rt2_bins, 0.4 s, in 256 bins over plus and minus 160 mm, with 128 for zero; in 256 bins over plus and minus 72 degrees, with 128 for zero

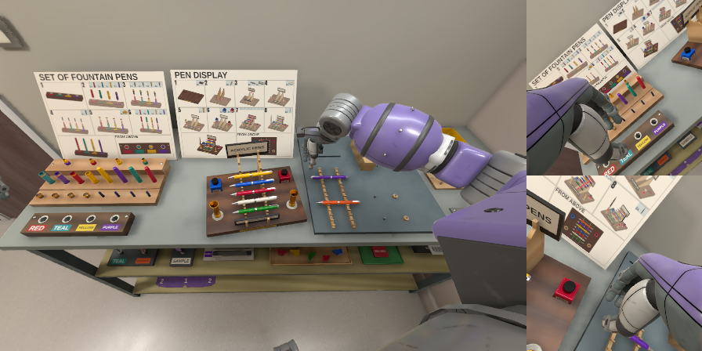R 470 -323 120, -16 5 -99, 94 -30 -17, 20, tips 15 29 125, 24 65 126, 6 64 125, -10 40 66. L 472 366 267, 0 0 -100, -86 50 0, 28, tips 15 -25 124, 24 -68 125, 6 -68 125, -10 -40 66. Base. Head -21 50. Camera 100 -28 590, 60 -23 -77, -36 -93 0

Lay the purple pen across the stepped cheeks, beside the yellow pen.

0 117 69 91 128 128 124 199 128 128 128 128 128 128 128 128 128 128 128 128 128 128 128 128 128 128 180 128 128 128 128 128 128 128 128 128 128 128 128 128 128 128 128 128
